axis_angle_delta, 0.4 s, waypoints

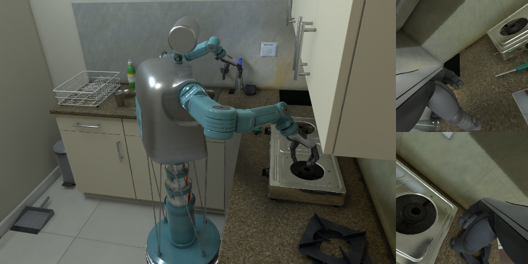R 383 -491 1066, 0 0 -100, 81 -59 0, 34, tips 15 22 124, 21 70 125, 4 72 125. L 442 318 1121, 0 0 -100, -99 14 0, 80, tips 15 1 125, 21 -94 125, 4 -94 125. Base. Camera -265 -1302 1762, 25 83 -50, 95 -31 -4

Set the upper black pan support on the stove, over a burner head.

right position: -3.8 -11.3 -3.7; rotation: 0.00 0.00 -1.00 28.9; gripper: 3.4; thumb: 0.0 0.0 0.0; index: 0.0 0.1 0.0; middle: 0.0 0.0 0.0
left position: 0.0 0.0 0.0; thumb: 0.0 0.0 0.0; index: 0.0 0.1 0.0; middle: 0.0 0.0 0.0
base: 0.0 0.0 0.0
